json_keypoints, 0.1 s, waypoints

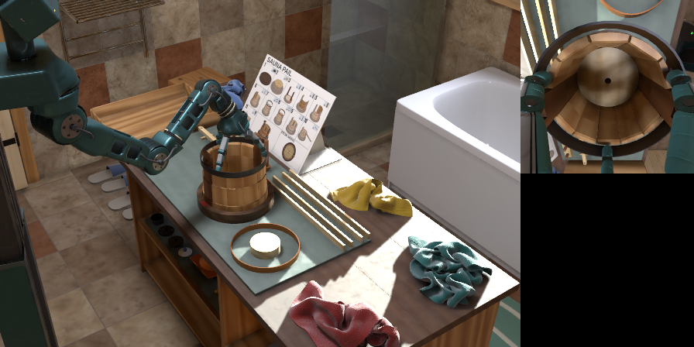R 572 233 1025, 0 0 -100, -97 24 0, 148, tips 0 -94 148, 85 49 146, -82 47 147. Base. Camera 135 -1516 2184, 24 79 -56, 96 -29 -1
{"arm": {"points": [572.0, 232.8, 1145.2, 653.6, 212.3, 1025.4, 490.8, 252.9, 1025.0], "thumb": [0.0, -94.0, 147.7], "index": [85.1, 49.1, 145.8], "middle": [-81.8, 47.2, 146.6]}, "base": [0.0, 0.0, 0.000]}

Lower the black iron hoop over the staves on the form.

{"arm": {"points": [571.3, 233.4, 1146.4, 653.4, 211.9, 1027.0, 490.7, 252.9, 1025.7], "thumb": [0.0, -87.0, 150.7], "index": [75.1, 43.1, 150.8], "middle": [-76.8, 44.2, 149.6]}, "base": [-0.3, 0.0, -0.001]}
